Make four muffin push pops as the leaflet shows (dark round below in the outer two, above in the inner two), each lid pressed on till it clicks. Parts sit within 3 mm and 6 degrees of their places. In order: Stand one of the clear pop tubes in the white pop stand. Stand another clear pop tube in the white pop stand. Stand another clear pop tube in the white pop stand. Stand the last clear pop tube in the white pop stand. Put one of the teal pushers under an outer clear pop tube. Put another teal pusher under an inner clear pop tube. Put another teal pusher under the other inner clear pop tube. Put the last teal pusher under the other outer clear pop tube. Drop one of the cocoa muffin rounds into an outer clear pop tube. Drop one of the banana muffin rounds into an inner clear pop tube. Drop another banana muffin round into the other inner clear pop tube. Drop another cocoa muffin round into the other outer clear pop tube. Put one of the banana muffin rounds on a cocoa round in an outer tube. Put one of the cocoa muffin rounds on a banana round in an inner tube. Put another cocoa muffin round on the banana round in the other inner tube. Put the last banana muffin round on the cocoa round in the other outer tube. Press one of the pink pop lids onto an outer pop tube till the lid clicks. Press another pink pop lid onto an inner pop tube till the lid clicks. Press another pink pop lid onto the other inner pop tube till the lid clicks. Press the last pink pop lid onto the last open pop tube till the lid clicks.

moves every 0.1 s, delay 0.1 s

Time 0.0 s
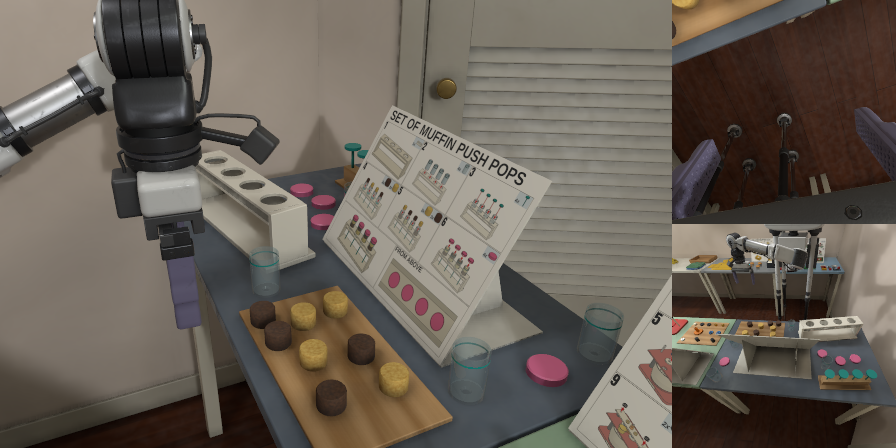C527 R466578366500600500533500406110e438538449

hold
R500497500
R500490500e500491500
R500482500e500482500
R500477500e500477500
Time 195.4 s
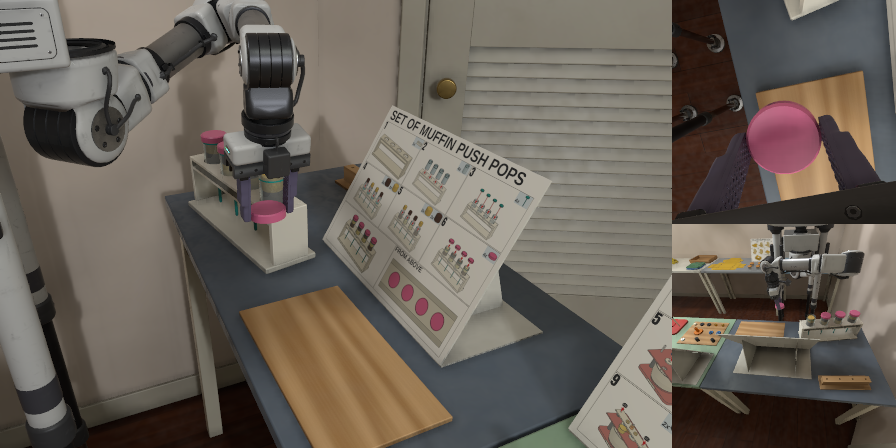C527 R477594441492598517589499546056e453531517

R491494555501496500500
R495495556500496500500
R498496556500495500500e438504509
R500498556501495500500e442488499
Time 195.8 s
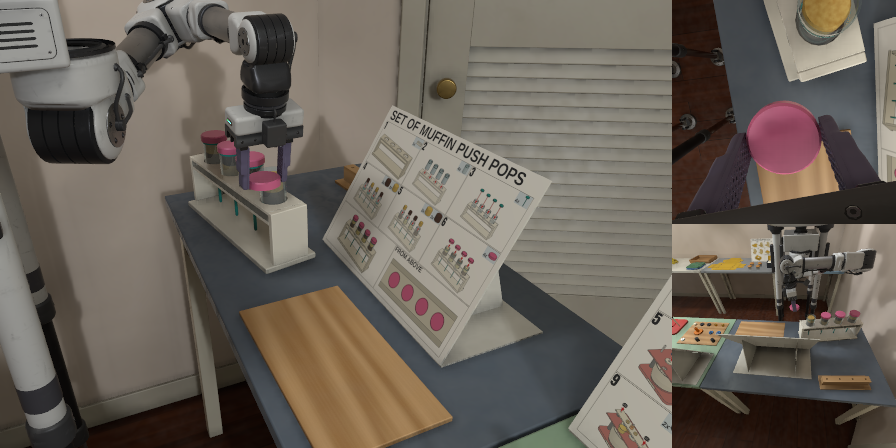C527 R472591464490598516586500552056e424535527

R501500555501496500500e451490496
R502504547500497500500
R502507535500497500500
R502506519
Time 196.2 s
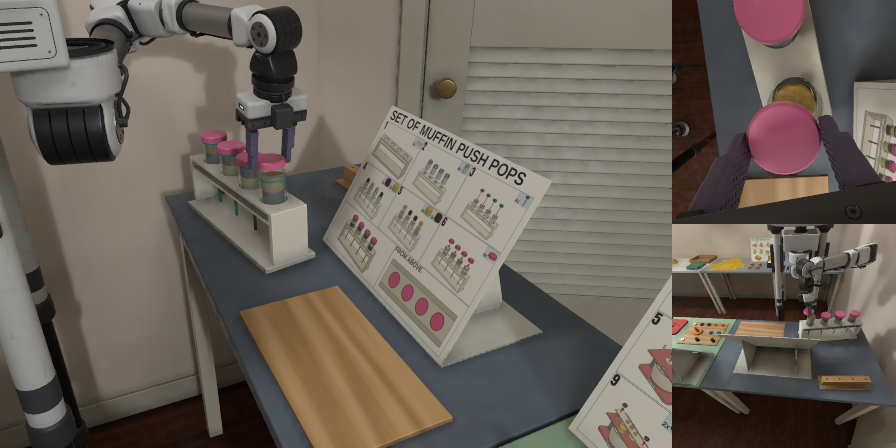C527 R472591487489598515582500557056e403533527

R501502507
hold
hold
R500504499
R500508499
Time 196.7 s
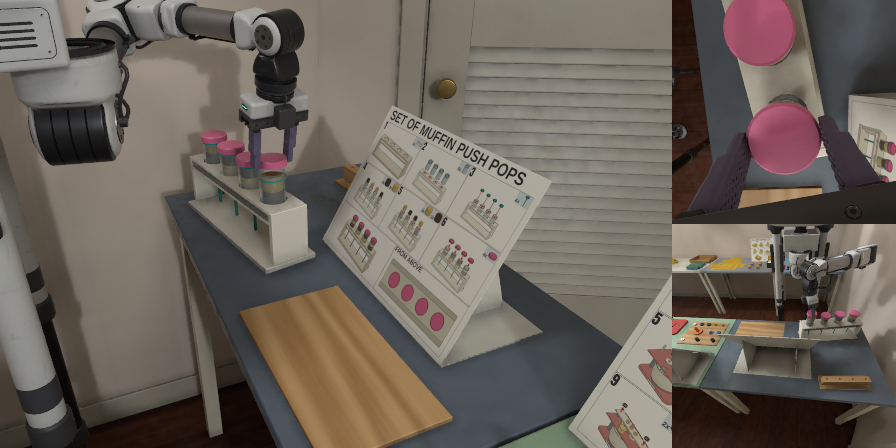C527 R472593492489598516581500558056e400535527

R501510500
R501509500
R500508500
R500507500
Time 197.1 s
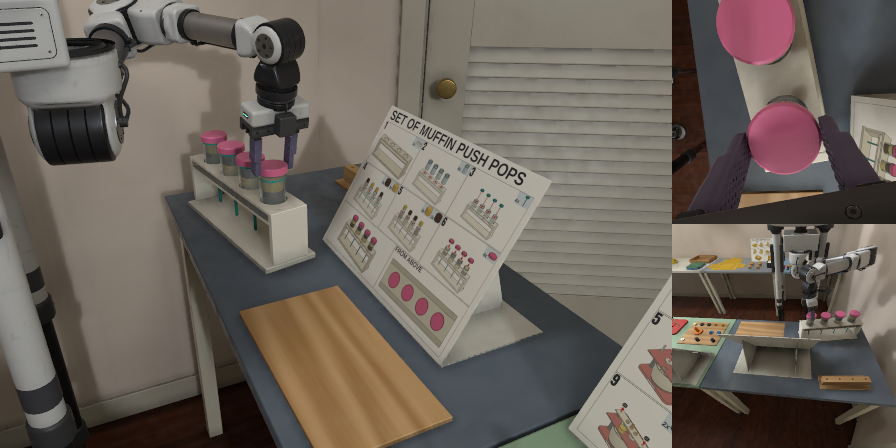C527 R473596492488598516581500558056e401536527

R500507500
R500508500
R500511500
R500512500
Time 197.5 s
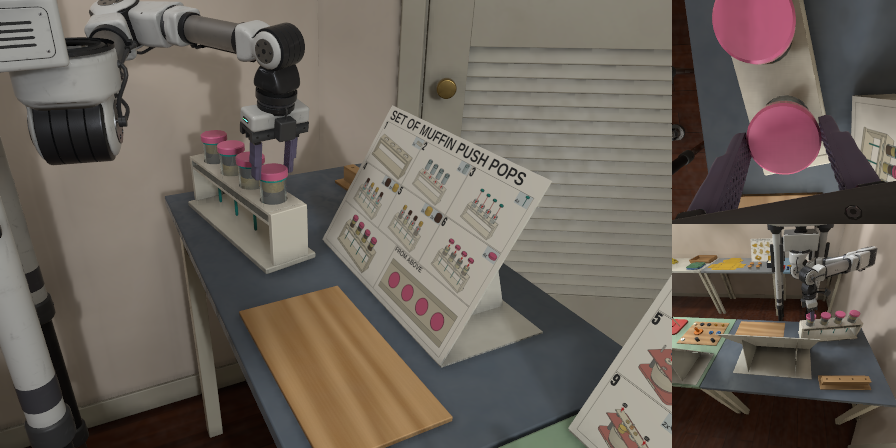C527 R472598492489598516581500558056e401537528

R500511500
R500508500
R500501500
R500495500
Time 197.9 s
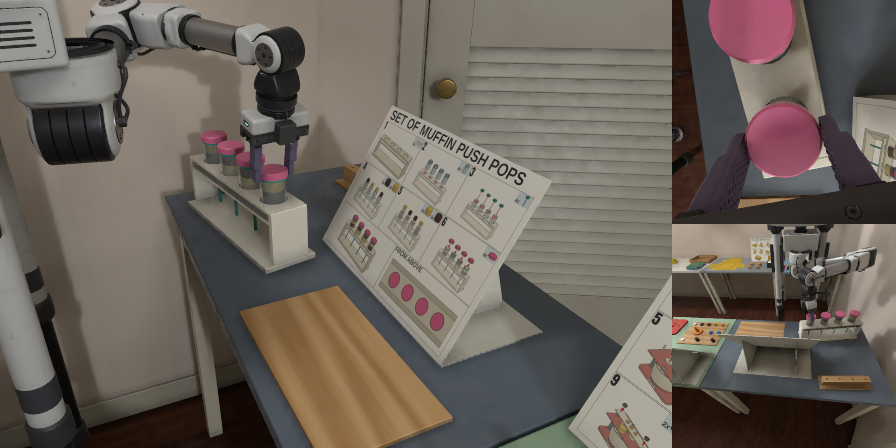C527 R472599492489598516582500558056e402538528

R500489500
R500485500
R500491500
R500497500
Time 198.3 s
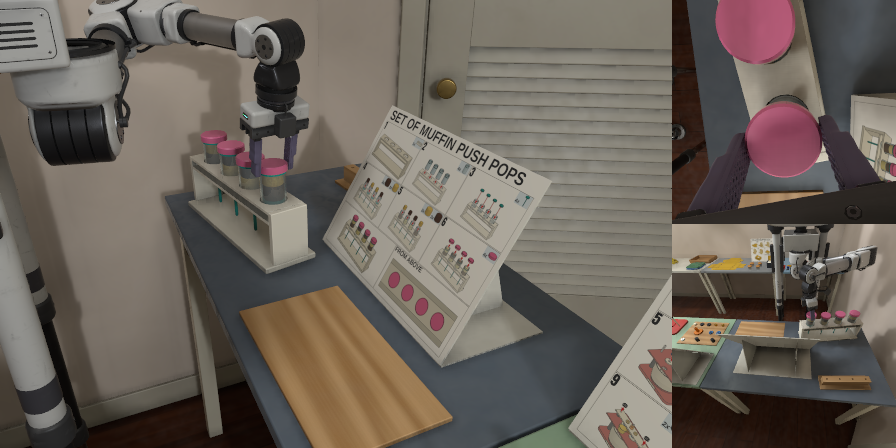C527 R472595492489598516581500558056e401536527

hold
hold
hold
R500507500
R500513500
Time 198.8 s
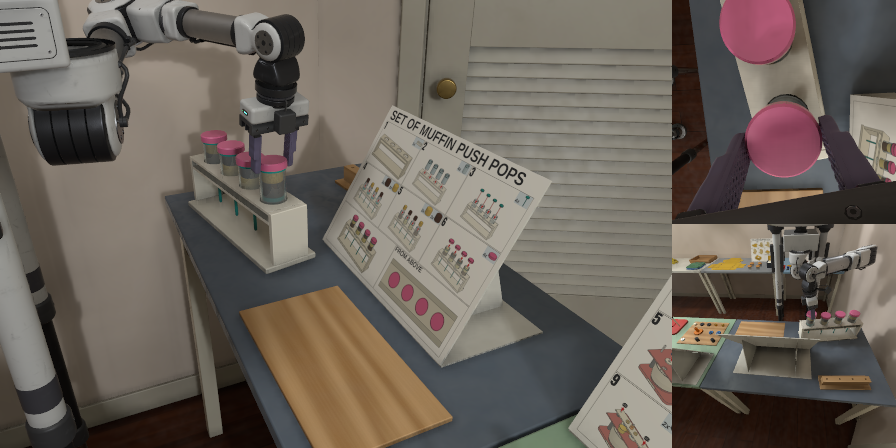C527 R472595492489598516581500558056e401536527

R500511500
R500507500500500500522
hold
R500501500
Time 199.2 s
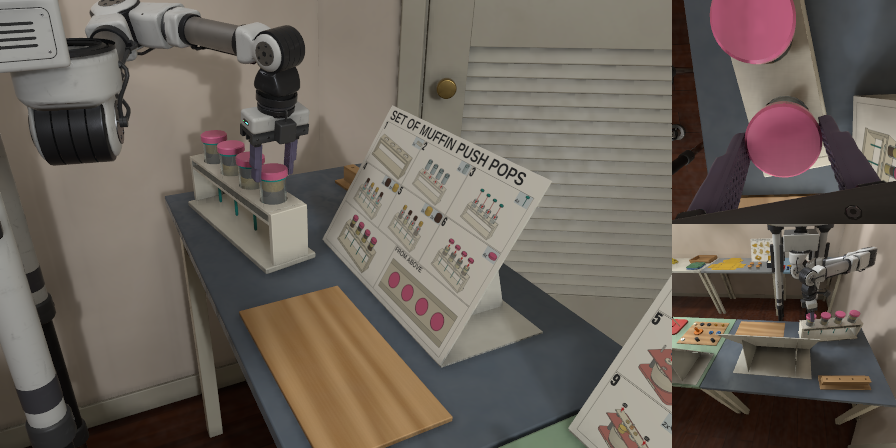C527 R472599492488598516581500558056e401537528

hold
hold
hold
R500498500
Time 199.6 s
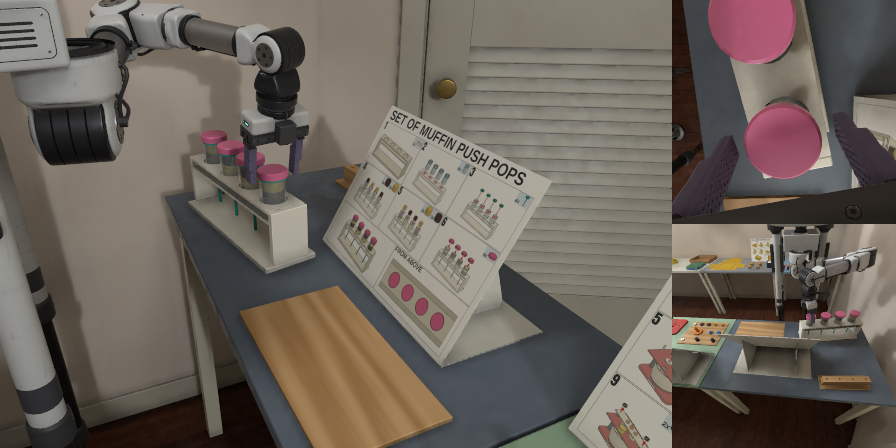C527 R472599492489598516581500558078e401538528

R500489500499500499500
R500478500498500498500
R501467499496500497500
R501460498494500495500
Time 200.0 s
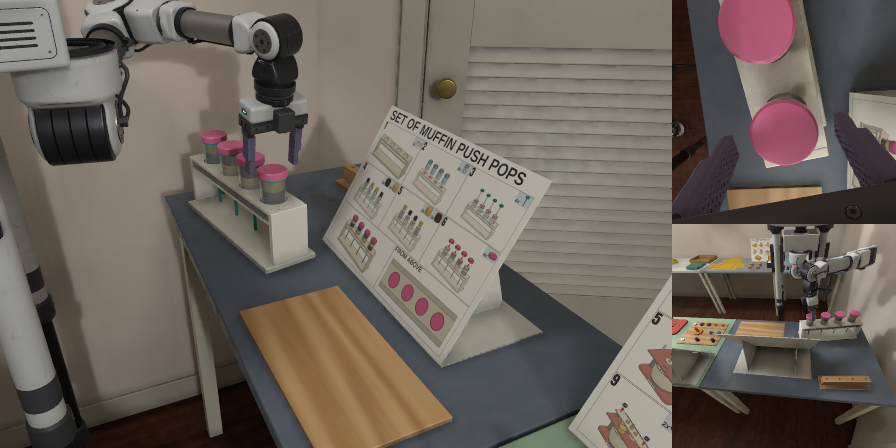C527 R472593492491599514581500558078e399536527

R500457497492500494500
R499459497492500495500
R499471497494500497500
R500483498496500498500
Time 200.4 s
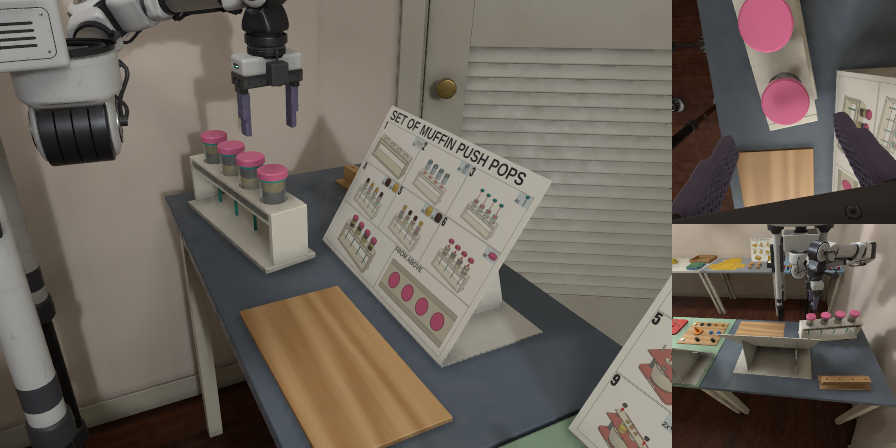C527 R472575490498600503581499558078e393534525

R500493499
hold
R500500500500500500500
hold
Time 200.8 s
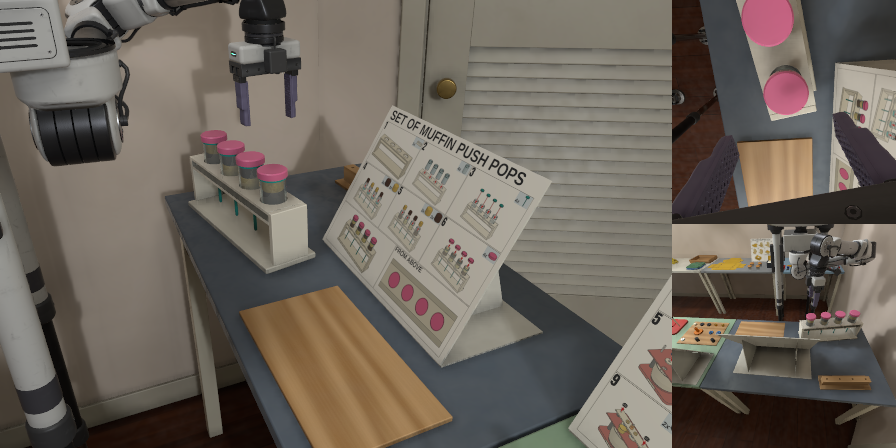C527 R472572490500600501581500558078e392534525

hold
hold
hold
hold
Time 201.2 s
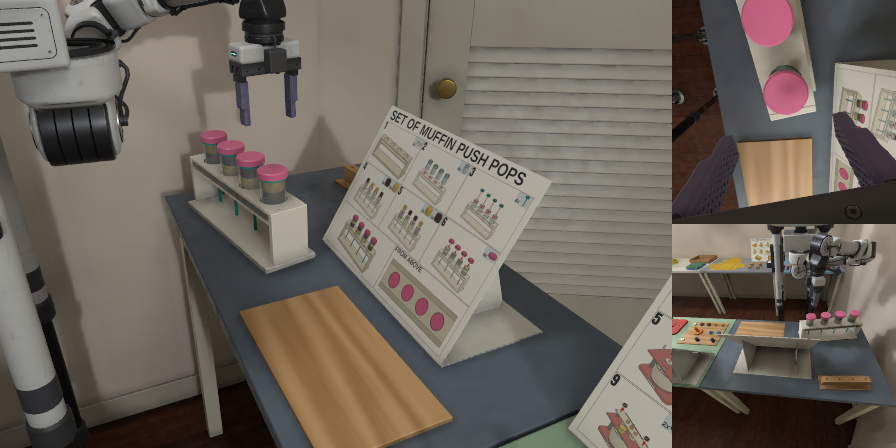C527 R472572490500600500581500558078e392534525

hold
hold
hold
hold
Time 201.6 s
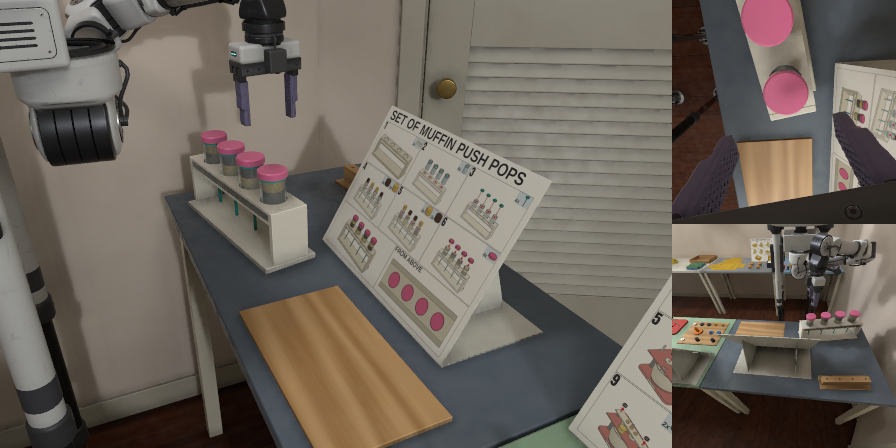C527 R472572490500600500581500558078e392534525

done
